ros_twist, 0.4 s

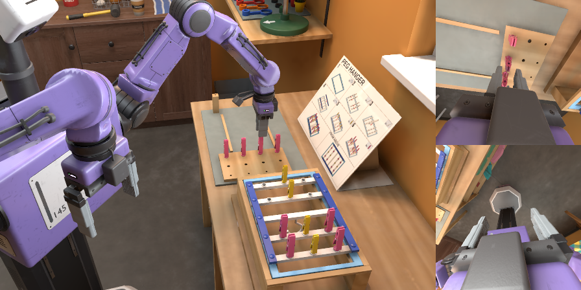R 346 -97 424, 0 0 -100, 0 -100 0, 94. L 294 621 122, 0 0 -100, 62 -79 0, 28. Base. Camera 752 -411 910, -42 68 -60, 86 51 -2

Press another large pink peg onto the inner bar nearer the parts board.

right_twist: {linear: {x: 0.000, y: 0.000, z: 0.000}, angular: {x: 0.00, y: 0.00, z: 0.00}}
right_gripper: {position: 0.094}
left_twist: {linear: {x: -0.001, y: 0.001, z: -0.044}, angular: {x: 0.00, y: 0.00, z: 0.00}}
left_gripper: {position: 0.028}
cmd_vel: {linear: {x: 0.000, y: 0.000}, angular: {z: 0.000}}
